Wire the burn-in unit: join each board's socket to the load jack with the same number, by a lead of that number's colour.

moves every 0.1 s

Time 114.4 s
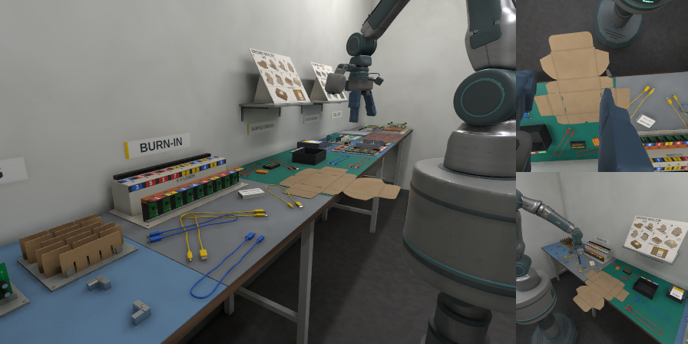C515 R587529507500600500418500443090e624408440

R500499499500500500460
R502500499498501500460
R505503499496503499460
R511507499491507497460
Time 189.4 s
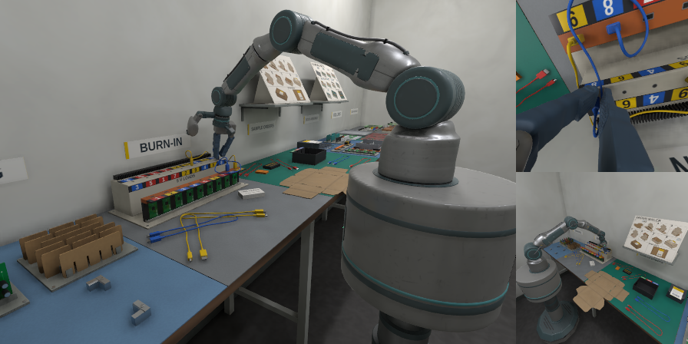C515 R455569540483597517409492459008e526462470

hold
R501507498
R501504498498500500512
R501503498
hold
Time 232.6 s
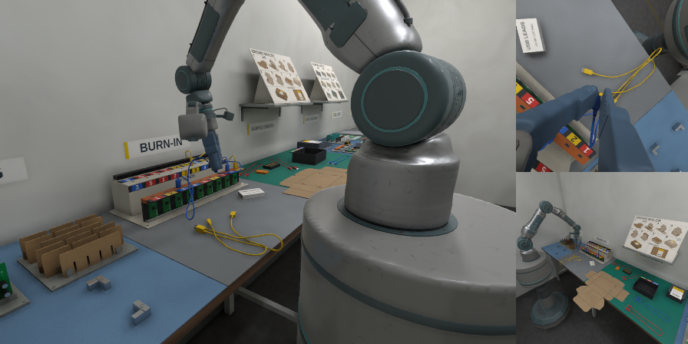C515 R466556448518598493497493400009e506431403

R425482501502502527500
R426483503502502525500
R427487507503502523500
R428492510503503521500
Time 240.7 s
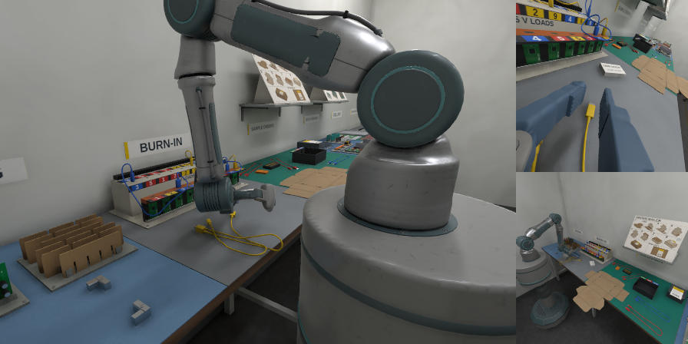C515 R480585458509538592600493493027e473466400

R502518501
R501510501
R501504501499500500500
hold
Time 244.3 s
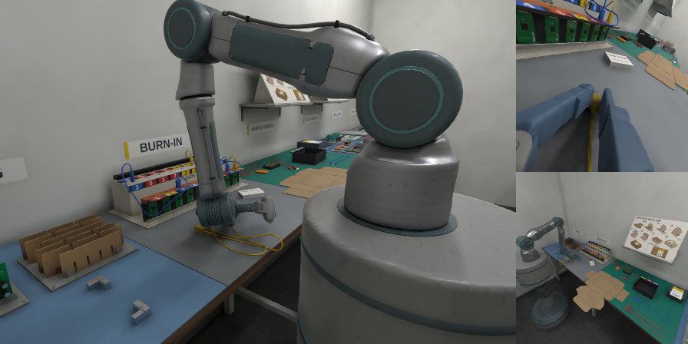C515 R481594460508539592599491495015e471475404

hold
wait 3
R501496499
R501491499
R502481499501501499500
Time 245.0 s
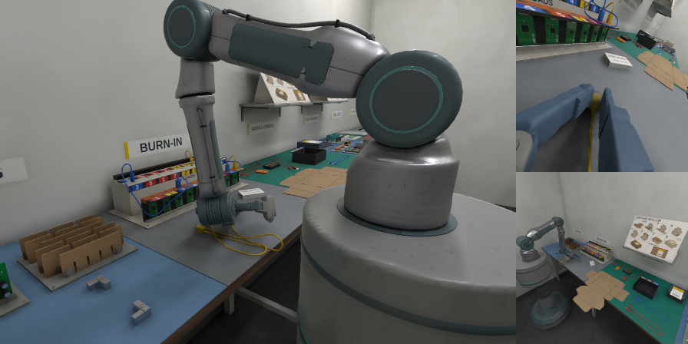C515 R481593460508539592599491495015e472473403

R504471499502504497500
R507458498504508495500
R511446497506513494500
R515437495505520494500
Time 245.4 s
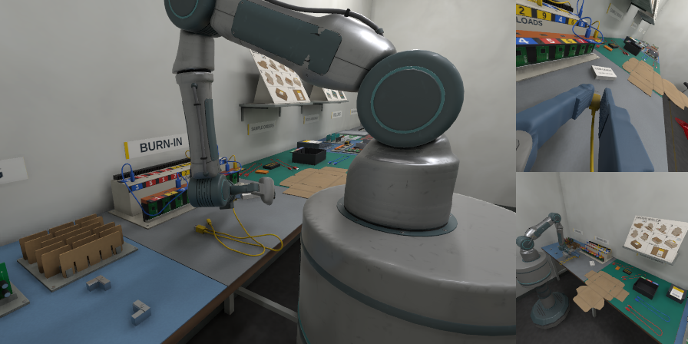C515 R483577459521534592598485484015e475460398

R518432493503526495500
R520430492500532500500
R521430491496535505500
R520431489490536512500
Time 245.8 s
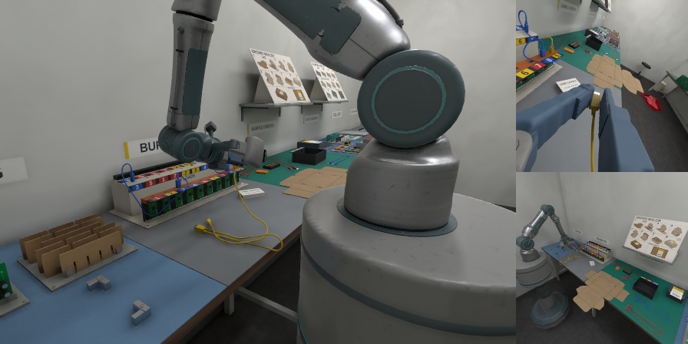C515 R491548456557535574582484445015e488439390

R519432488486536519500
R516432488483534525500
R513433489481531530500
R509433490481526534500
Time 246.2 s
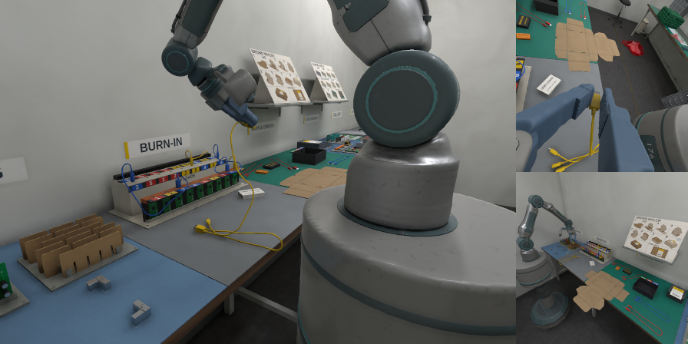C515 R497521450565570530552489415015e515418385

R505431492482521537500
R501430494484515540500
R499429495488511541500
R498429496492507540500
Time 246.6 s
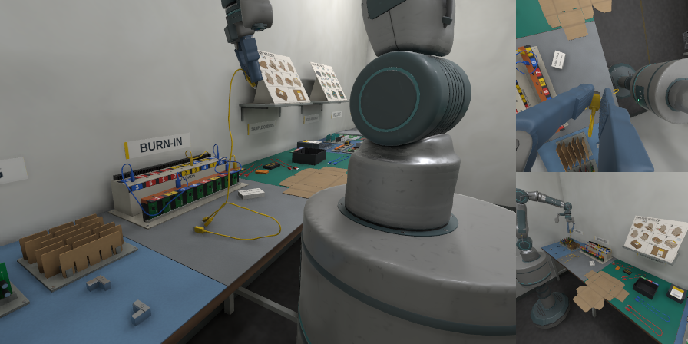C515 R498492448519598499537492407015e540408374

R497431497495503539500
R497438498499501534500
R497449498501500528500
R498465498502500519500
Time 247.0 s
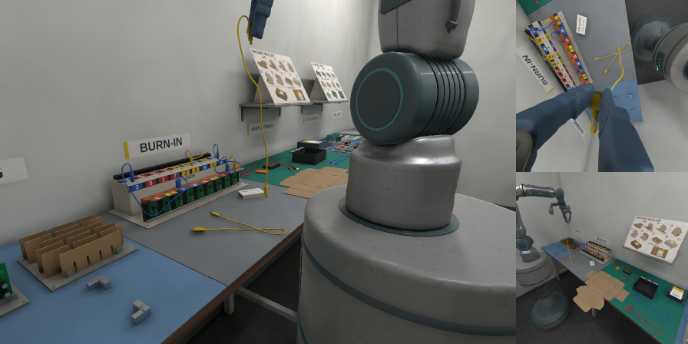C515 R497467447469595495535507407015e551405362

R499478499501500512500
R499489499501500506500
hold
hold
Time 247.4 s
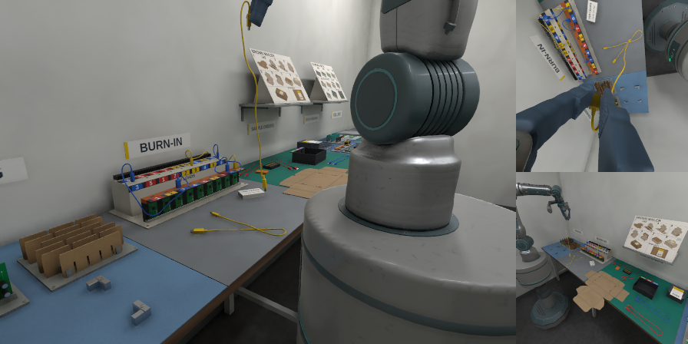C515 R496461447459591497534512407015e553405360

hold
hold
hold
hold
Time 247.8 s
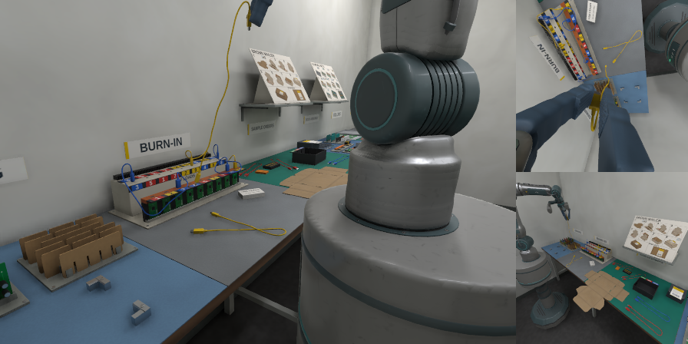C515 R496461447459591497534512407015e553405359

R500500497
hold
hold
hold
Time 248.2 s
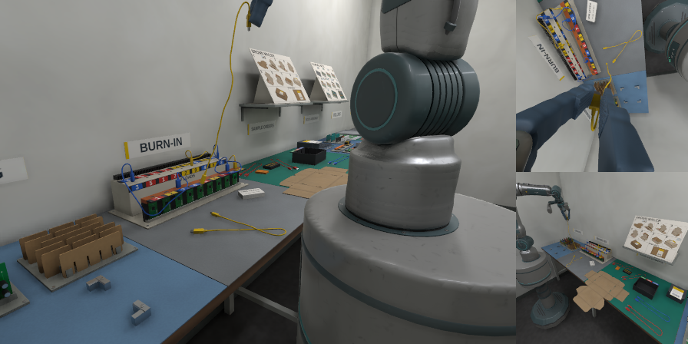C515 R496461447459591497534512407015e553405359

hold
hold
hold
hold
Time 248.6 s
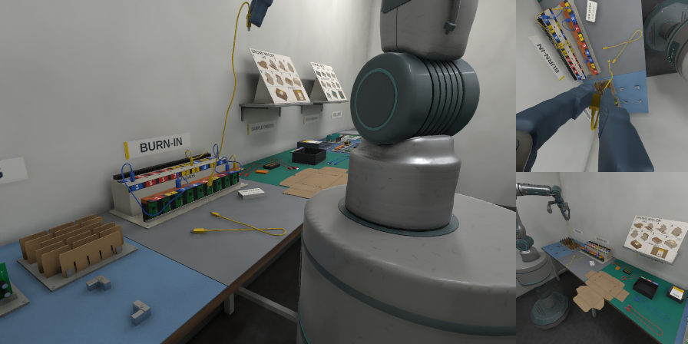C515 R496461447459591497534512407015e553405359

hold
hold
hold
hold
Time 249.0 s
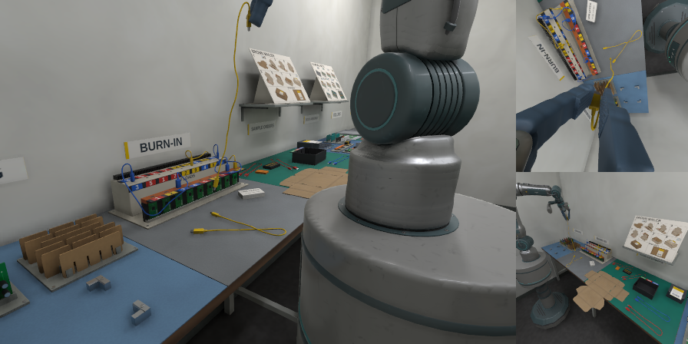C515 R496461447459591497534512407015e553405359

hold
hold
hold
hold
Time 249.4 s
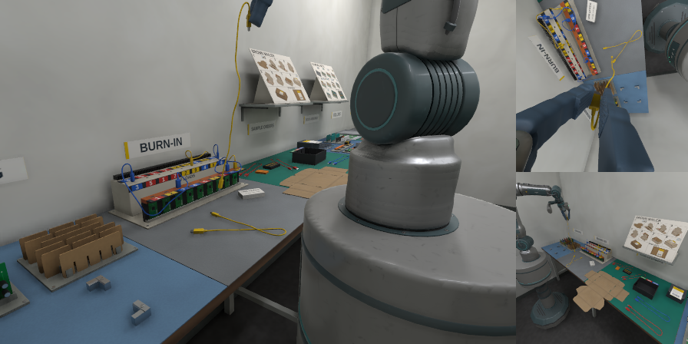C515 R496461447459591497534512407015e553405359

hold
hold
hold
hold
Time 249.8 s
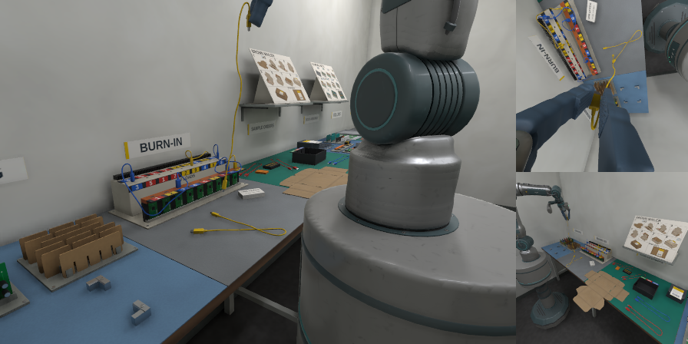C515 R496461447459591497534512407015e553405359

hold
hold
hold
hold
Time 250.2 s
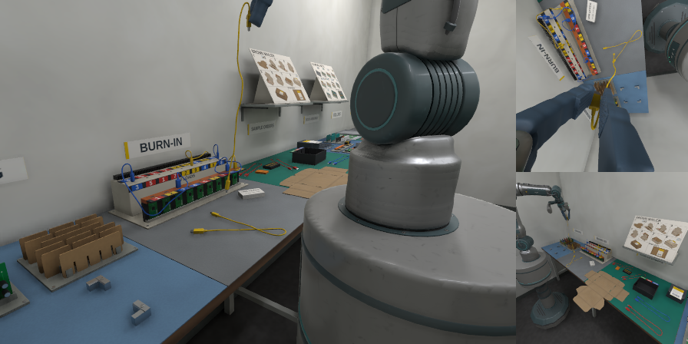C515 R496461447459591497534512407015e553405359

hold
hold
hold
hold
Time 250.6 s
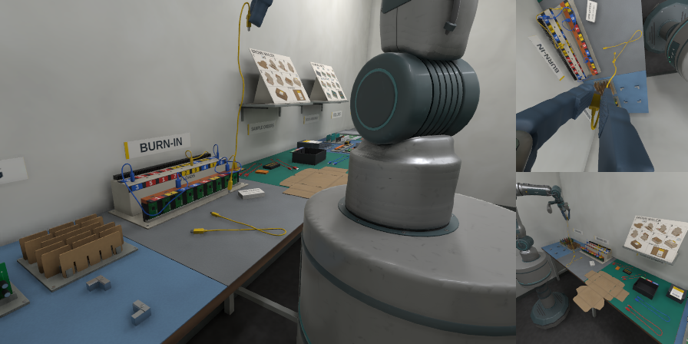C515 R496461447459591497534512407015e553405359

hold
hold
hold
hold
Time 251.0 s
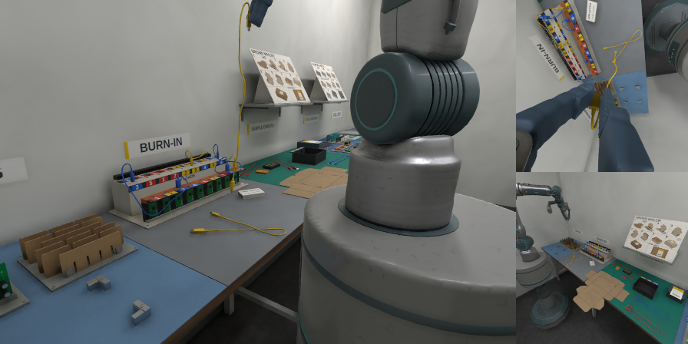C515 R496461447459591497534512407015e553405359

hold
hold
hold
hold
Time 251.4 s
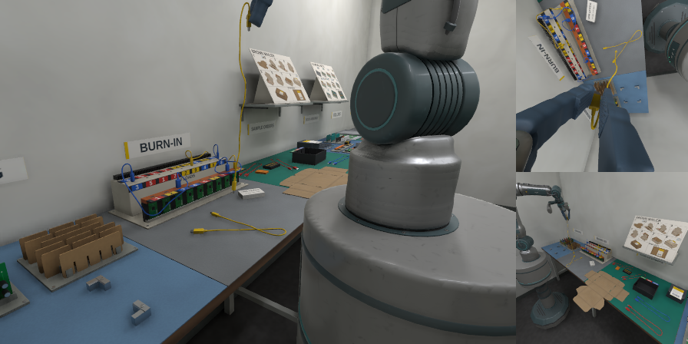C515 R496461447459591497534512407015e553405359

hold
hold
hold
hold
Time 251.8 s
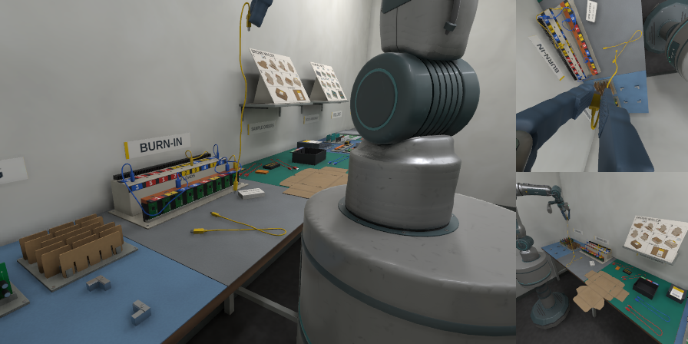C515 R496461447459591497534512407015e553405359

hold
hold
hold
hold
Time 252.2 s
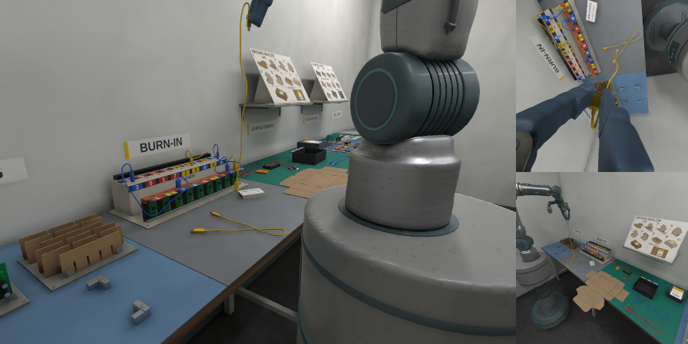C515 R496461447459591497534512407015e553405359

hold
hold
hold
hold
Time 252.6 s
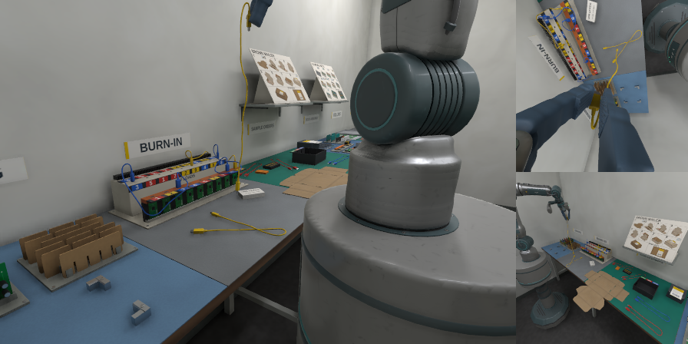C515 R496461447459591497534512407015e553405359

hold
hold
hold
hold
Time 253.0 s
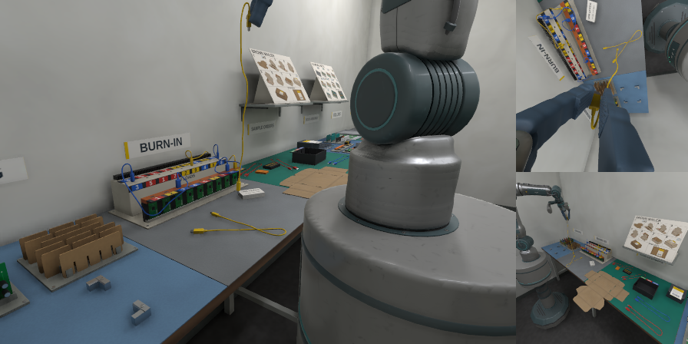C515 R496461447459591497534512407015e553405359

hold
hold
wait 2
R504499503499504499500
R508501509498510498500
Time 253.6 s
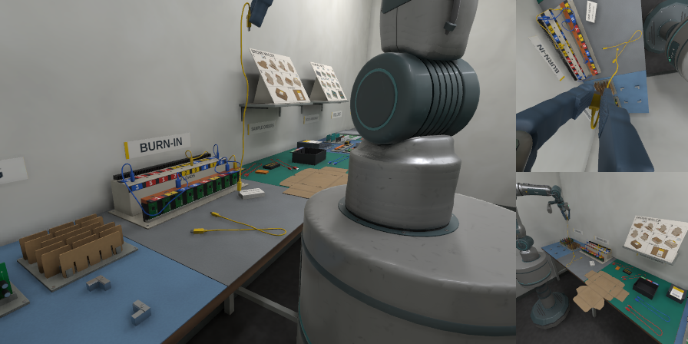C515 R497461447459591497532511406015e553405360

R515504520497519497500
R521506531496528495500
R528509541496538495500
R533511548496545495500
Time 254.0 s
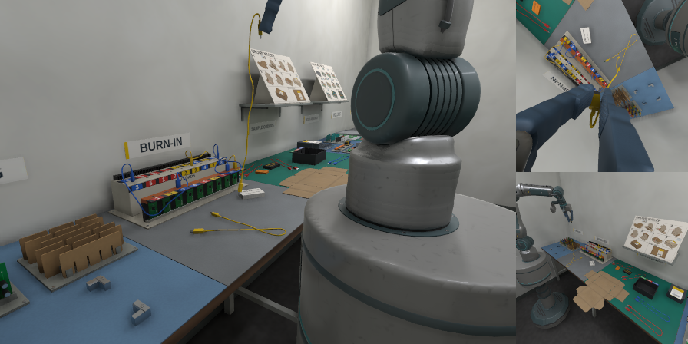C515 R504464460466594506494504400015e552405365

R536511552497548496500
R537511554498549497500
R537511554500549498500
R537511553502549500500
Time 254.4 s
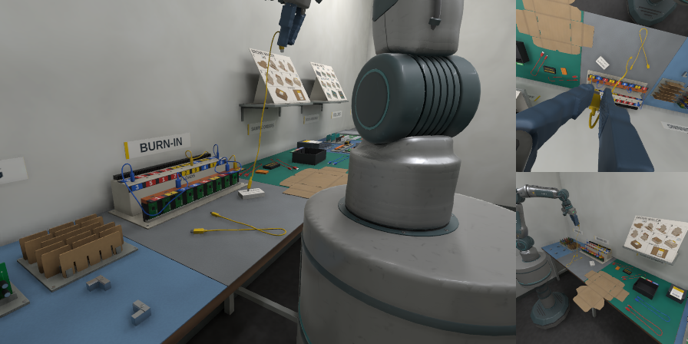C515 R519470483480596521431501428015e550407377

R537511553503548501500
R536511552505546503500
R533512547506542504500
R529514538507536504500
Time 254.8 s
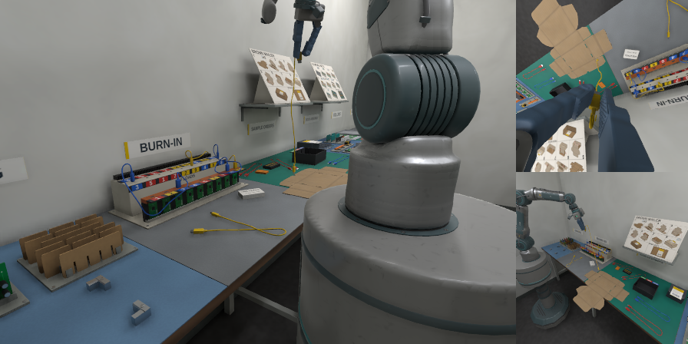C515 R534475506495594533401499487015e550411390

R521518521507526503500
R512523504506516502500
R502529486504506502500
R493533474501497501500
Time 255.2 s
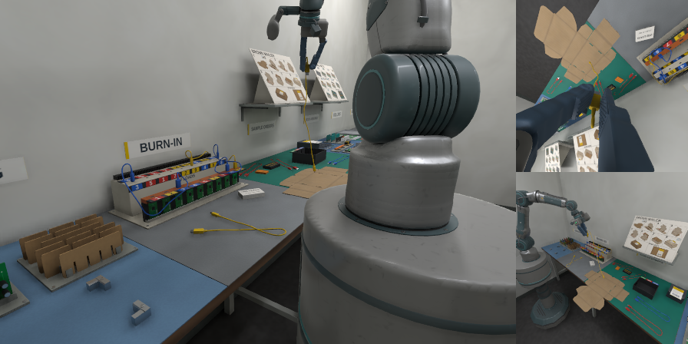C515 R539486510500592540401495513015e551411390

R486537469500490501500
R481541469500485501500
R476544470499481501500
R472545472499479500500
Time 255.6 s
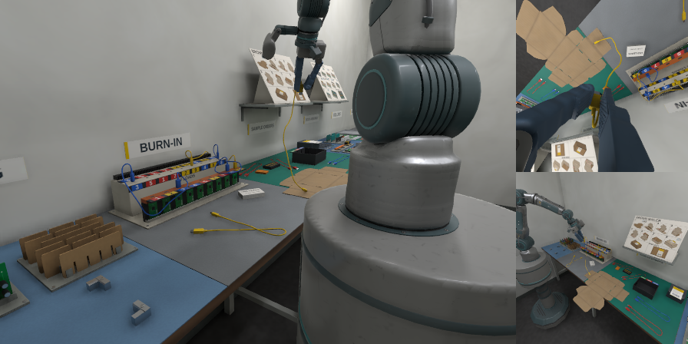C515 R532503498492591540400494493015e550409385

R466546476499477500500
R461547480500476501500
R455546485500476501500
R451545490500477500500
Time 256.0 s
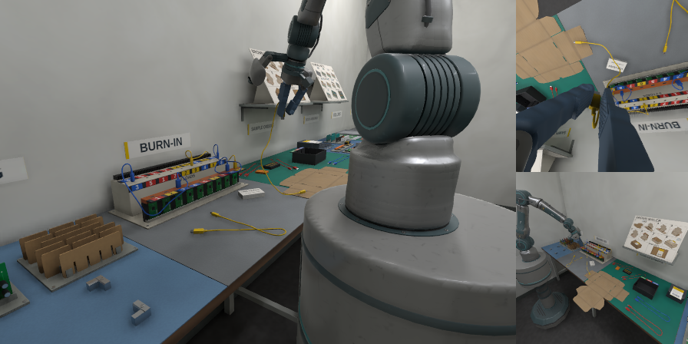C515 R516524489479592534408494460015e547412390

R447543495499477500500
R444541498500478501500
R443538503500479501500
R442536507500480500500
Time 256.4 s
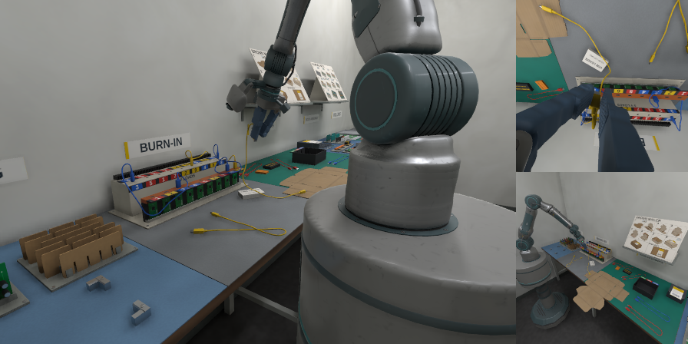C515 R493542489470592526426494433015e537420405

R440535511500480501500
R440533512500482501500
R444531512501484501500
R450528510501487502500
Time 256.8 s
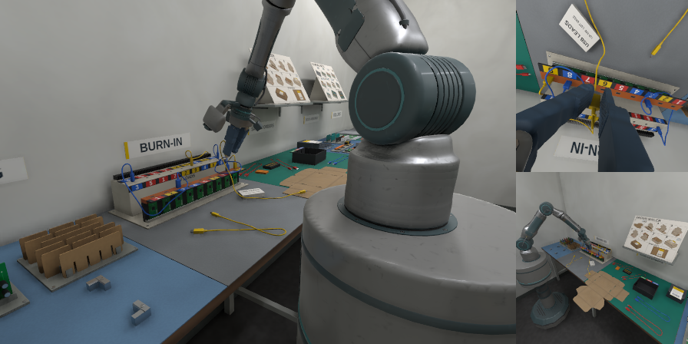C515 R468557494465592516446494416015e523434419

R461525507501490502500
R473520505501493502500
R485516502
R493512501
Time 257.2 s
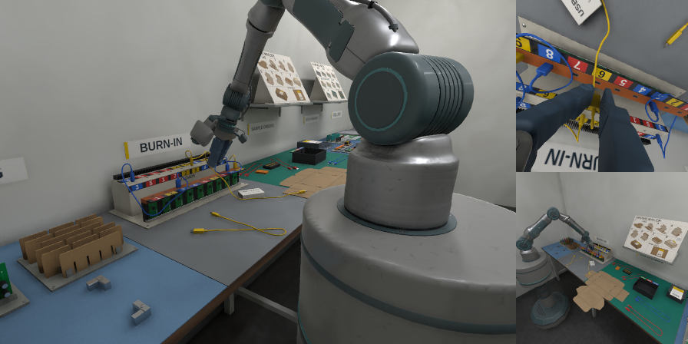C515 R456567496462591513455494411015e516445426

R497509500
R499507499
R500504498
R501502498
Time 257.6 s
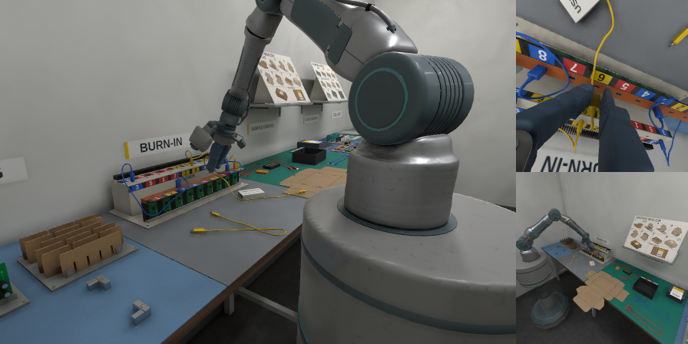C515 R455571496461591513455494411015e515447427

hold
hold
R500498499
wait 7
R500498499
hold
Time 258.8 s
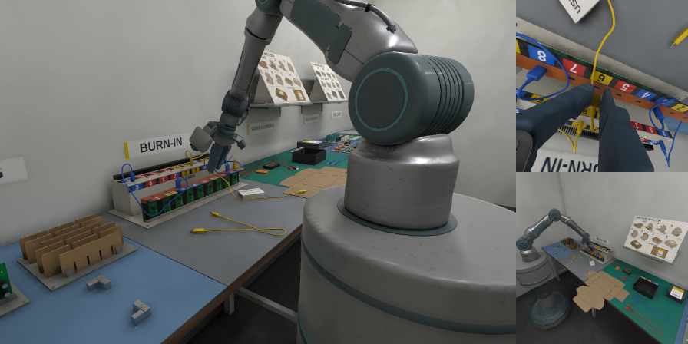C515 R455571496461591513455494411015e515447427

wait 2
R501499498
R501502499
R501503499501500499500
R501504499
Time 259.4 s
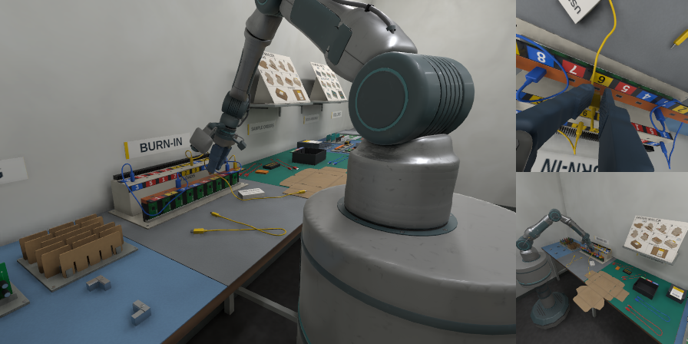C515 R455572497462591514455495411015e515448427

R500504499
R499504500
R497503500
R498501498
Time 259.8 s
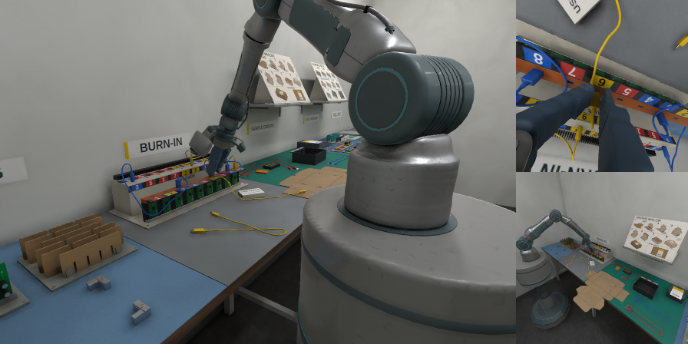C515 R455575497462592514455495411015e514449428

R499500497
R501499498
R502500500
hold
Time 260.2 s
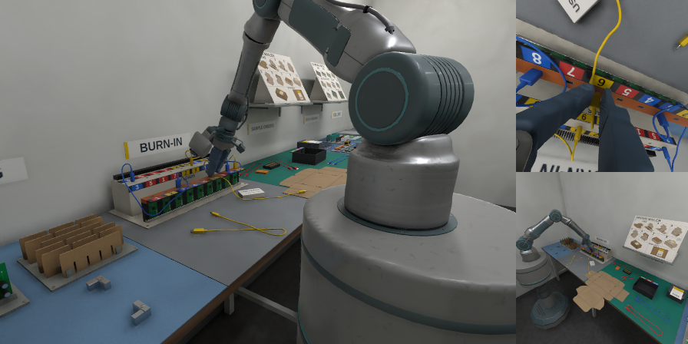C515 R455575497462591514455495411015e514450428

R501501499
R501502498500500500500
R501504498
hold
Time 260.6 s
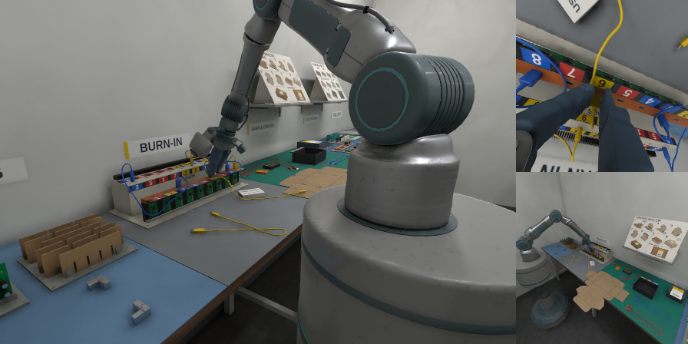C515 R455575497462591514455495411015e514450429

hold
R500503498
R500505498
R500507498
R501508498
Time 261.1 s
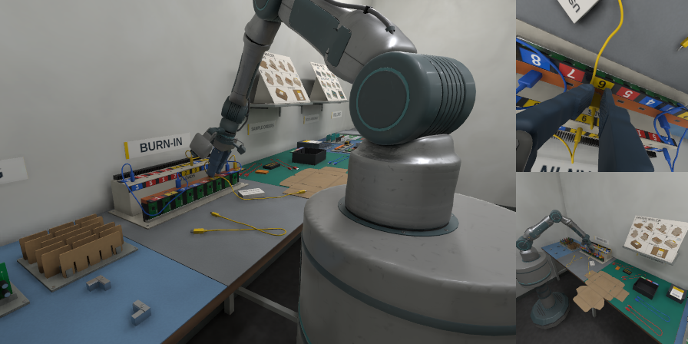C515 R455576497461591515455495411014e514450429

R500510498
R500512498
R500513498
R501511497497500496500
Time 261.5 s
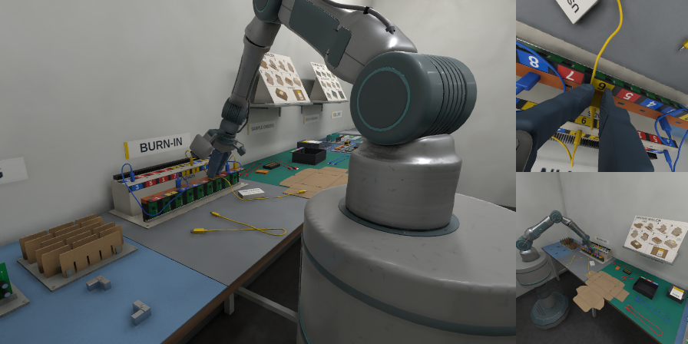C515 R455577497462591514455495411014e513451429

R502511497495500492500
R502511497496500492500
hold
R501511497498500498500
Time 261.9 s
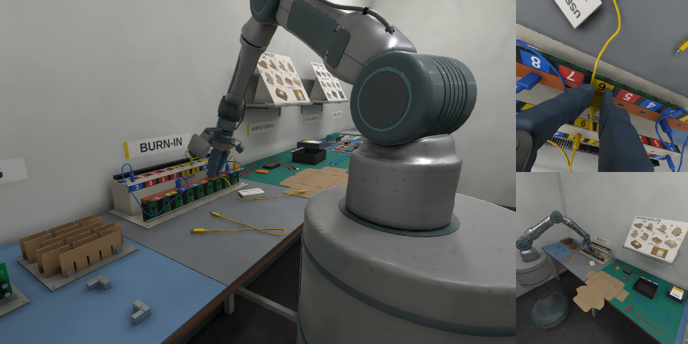C515 R455577497468594512455496411014e512452429

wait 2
R501507497
R501502497498500498511
R501500497
hold
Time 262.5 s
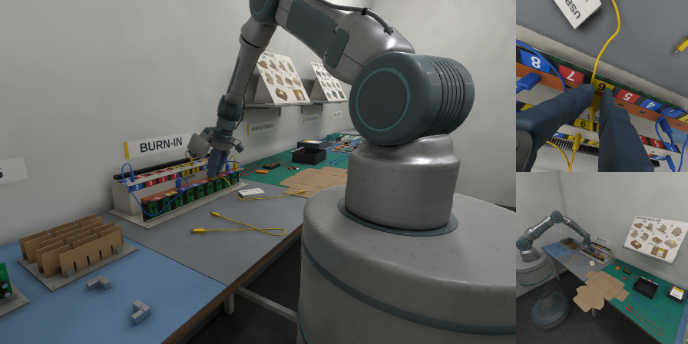C515 R455577497469594511455496411015e512452429

R501500498499500500500
hold
R501498499
R501497499
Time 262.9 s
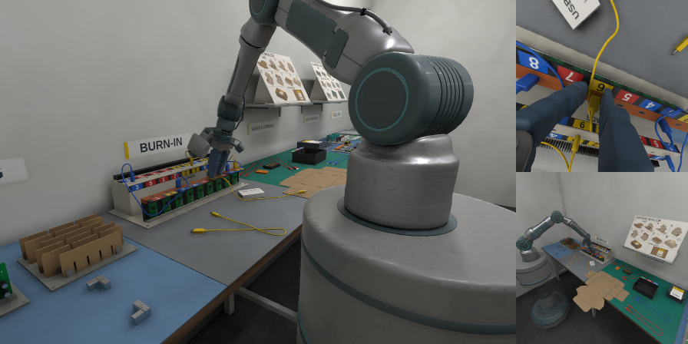C515 R455577497469595510455495411025e512452429

hold
R500497499
hold
hold
R501497498
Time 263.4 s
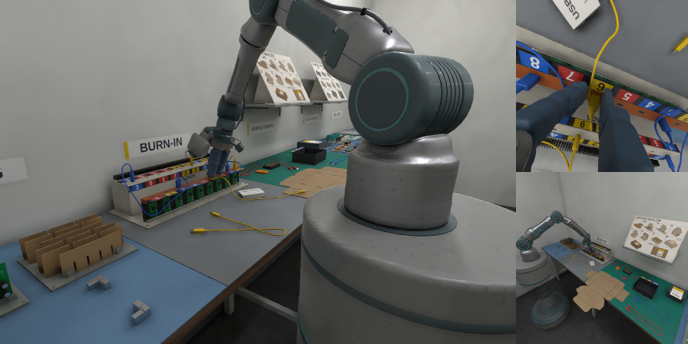C515 R455577497469595510455495411025e512452429

R502495497
R505490496
R508486494
R516480493500498498500
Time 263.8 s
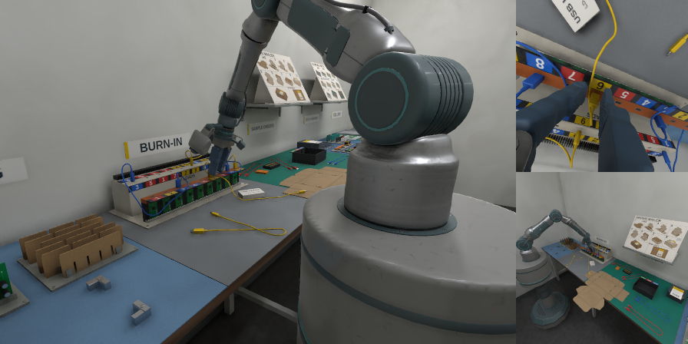C515 R457574496469595510455495411025e513449428

R524474493500497495500
R536471493500495492500
R547472494501492488497
R557476496501489482500
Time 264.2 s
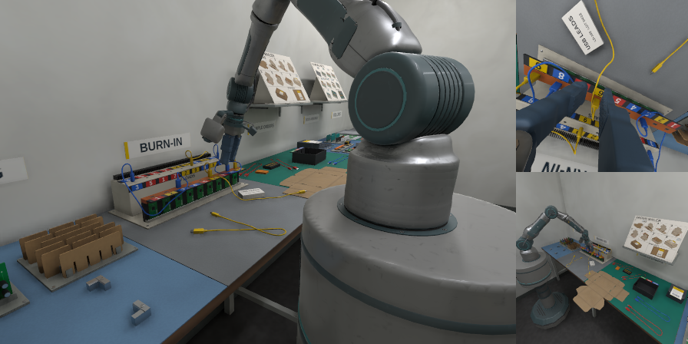C515 R471563493478597509461500408025e520439423

R563482498500487477500
R565491503500485471500
R566499507500483466500
R565507510500481460500
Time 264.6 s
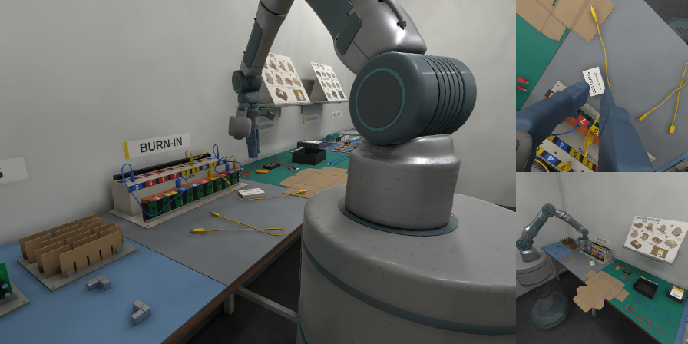C515 R498559495514599509485511402022e523437421

R564511512501480456500
R562514514501479454500
R560515515502479454500
R554516515501479457500
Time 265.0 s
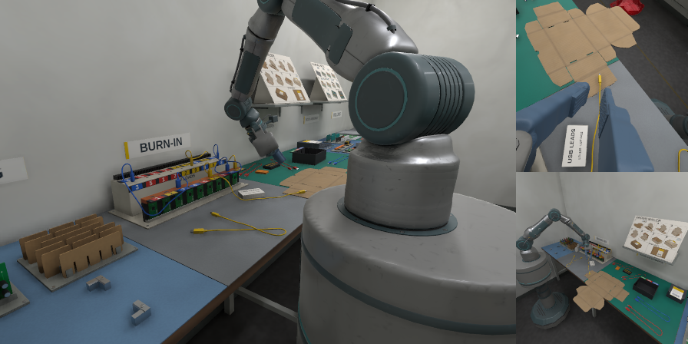C515 R524565501565573522522510403022e515449429

R546519513501481463500
R534524510500486473500
R524529506500491482500
R515532503499495489500
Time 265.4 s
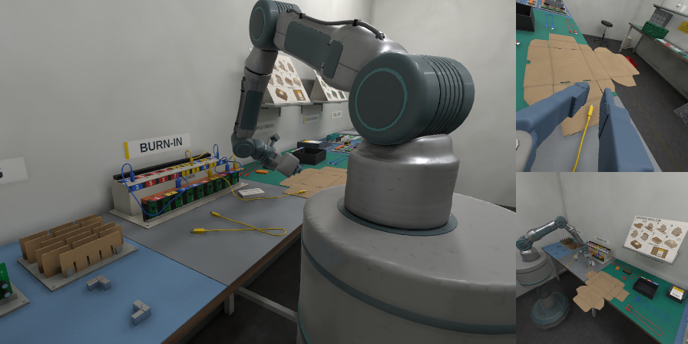C515 R540575506582543538543497410022e511466437

R510534501498498494500
R506531500
R504525500499501499500
R502516500
